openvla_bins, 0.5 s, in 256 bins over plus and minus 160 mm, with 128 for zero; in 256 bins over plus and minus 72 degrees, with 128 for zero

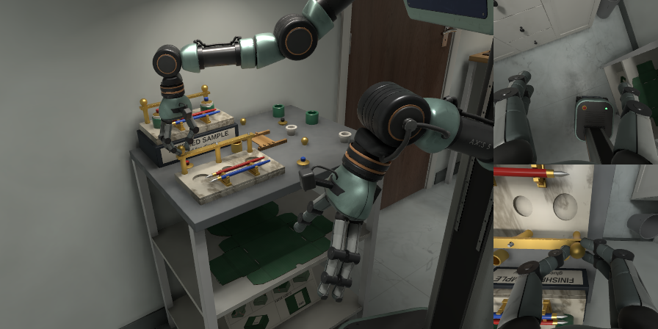R -178 -47 1041, 6 88 46, -80 32 -51, 14, tips 0 -15 145, 12 15 146, -12 16 146. L 104 135 577, -36 86 37, -16 -45 88, 126, tips 0 75 145, 12 -74 147, -12 -74 147. Base. Camera 534, -6 -88 -46

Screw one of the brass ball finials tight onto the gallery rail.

128 129 126 134 221 177 1 128 128 128 128 128 128 128 128 128 128 128 128 128 128 128 255 128 128 128 128 128 128 128 128 128 128 128 128
